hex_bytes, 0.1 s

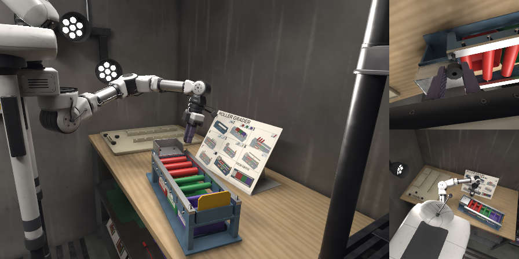R -18 326 1025, -23 97 -10, 38 -1 -92, 28. Base. Camera 516, 1 27 96, 100 -4 0

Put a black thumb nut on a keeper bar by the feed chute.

820805862800800800FFF800800800
